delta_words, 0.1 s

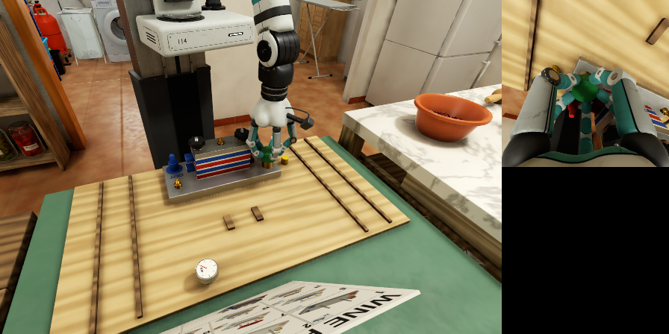R 58 390 555, 0 100 -1, -99 0 12, 38, tips 0 -27 146, 25 -11 146, 17 20 146, -14 23 146, -27 -6 146. Base. Camera 481, 2 63 78, 100 -3 0

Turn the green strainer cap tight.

R right 0 ccw 1 close 13t500501499i497501500m499498499r501498499l503501499
